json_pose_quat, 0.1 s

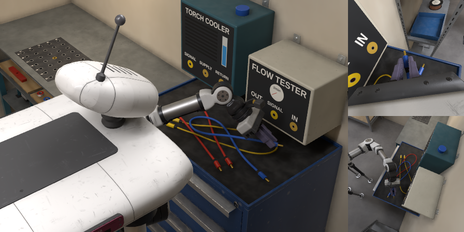R 747 26 1082, 38 -65 -66, -86 -51 0, 14. Base. Camera -299 -837 2143, 49 65 -58, 79 -62 -2
{"arm": {"position": [0.747, 0.026, 1.082], "rotation": [0.206, 0.791, -0.451, 0.359], "gripper": 0.014}, "base": [0.000, 0.000, 0.000]}

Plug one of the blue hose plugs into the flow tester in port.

{"arm": {"position": [0.748, 0.025, 1.087], "rotation": [0.162, 0.839, -0.355, 0.378], "gripper": 0.000}}
